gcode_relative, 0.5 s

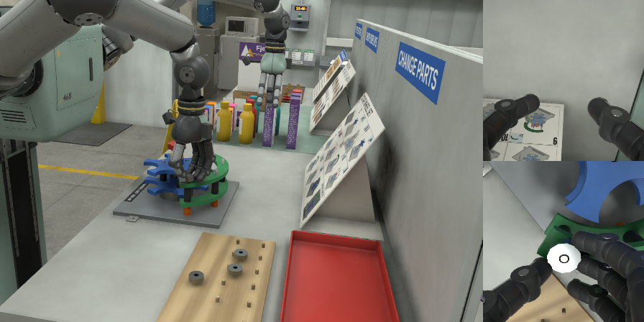R 455 -102 116, 0 0 -100, 51 86 0, 19, tips 0 -19 145, 23 16 147, 0 18 147, -23 9 144. L 588 326 215, 0 -1 -100, 0 100 -1, 41, tips 0 30 145, 23 -102 129, 0 -28 146, -23 -100 131. Base. Camera 704 -1021 495, -13 93 -34, 98 16 6

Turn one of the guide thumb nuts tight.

T1 G91 G1 X0.0 Y0.0 Z0.0 A0.0 B0.0 C0.0 S41.0
T1 M100 (thumb) 0.0 -13.7 0.3
T1 M100 (index) 0.0 11.7 0.1
T1 M100 (middle) 0.0 10.9 -0.1
T1 M100 (ring) 0.0 15.5 2.1
T2 G91 G1 X0.0 Y0.4 Z-0.2 A0.0 B0.0 C0.0 S41.3
